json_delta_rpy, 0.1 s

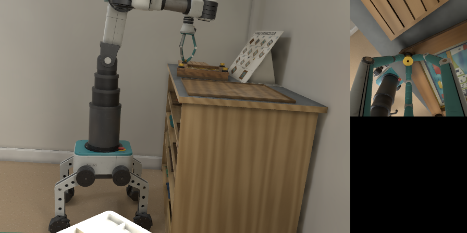R 453 196 868, 0 0 -100, 29 -96 0, 18, tips 0 -17 199, 13 8 199, -12 7 199. Base. Camera -66 -1784 1016, 23 94 -23, 97 -22 8

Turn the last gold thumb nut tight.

{"arm": {"rotation": {"roll": 0.0, "pitch": -0.1, "yaw": -12.9}, "grip": 0.02}}
